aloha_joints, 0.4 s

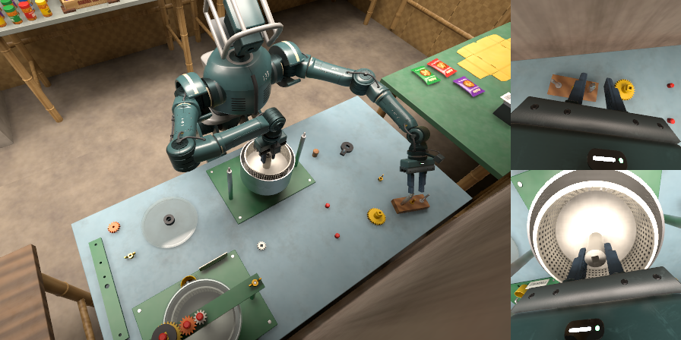R joints 104 28 -88 117 -75 92 -91, 349 -61 185, 0 -1 -100, 1 100 -1, 31. L joints 93 40 -103 43 -60 43 -29, 735 368 143, 65 -26 -71, -37 -93 1, 33. Torso joints 255. Base. Camera 839 -469 1061, -45 32 -84, 53 85 5
[1.623, 0.700, -1.797, 0.749, -1.046, 0.753, -0.508, 0.30, 1.815, 0.497, -1.542, 2.041, -1.316, 1.609, -1.581, 0.29, 0.255, 0.000, 0.000, 0.000]

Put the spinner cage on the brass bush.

[1.623, 0.700, -1.798, 0.750, -1.046, 0.752, -0.508, 0.30, 1.807, 0.499, -1.547, 2.045, -1.325, 1.603, -1.579, 0.01, 0.255, 0.000, 0.000, 0.000]
